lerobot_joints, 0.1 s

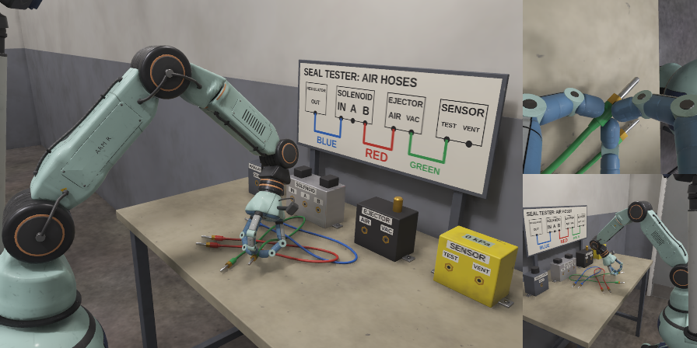R joints 9 28 95 160 -77 32, 366 -150 896, -51 -28 -81, -77 56 30, 11, tips 0 -14 133, 9 5 130, -13 8 132. Torso joints 196. Base. Camera -160 -843 1388, 59 75 -32, 79 -62 0
{"j1.pos": 8.9, "j2.pos": 27.9, "j3.pos": 95.4, "j4.pos": 160.3, "j5.pos": -76.6, "j6.pos": 31.6, "grip.pos": 8, "thumb_x.pos": 0.0, "thumb_y.pos": -14.4, "thumb_z.pos": 132.7, "index_x.pos": 9.2, "index_y.pos": 5.5, "index_z.pos": 129.7, "middle_x.pos": -13.3, "middle_y.pos": 7.9, "middle_z.pos": 132.4, "t1.pos": 196.0, "forward.pos": 0.0, "left.pos": 0.0, "turn_left.pos": 0.0}

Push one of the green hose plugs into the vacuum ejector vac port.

{"j1.pos": 7.6, "j2.pos": 27.1, "j3.pos": 96.7, "j4.pos": 157.5, "j5.pos": -75.7, "j6.pos": 32.7, "grip.pos": 0, "thumb_x.pos": 0.0, "thumb_y.pos": -9.4, "thumb_z.pos": 129.7, "index_x.pos": 8.2, "index_y.pos": 3.5, "index_z.pos": 128.7, "middle_x.pos": -9.3, "middle_y.pos": 2.9, "middle_z.pos": 128.4, "t1.pos": 196.0, "forward.pos": 0.0, "left.pos": 0.0, "turn_left.pos": 0.0}
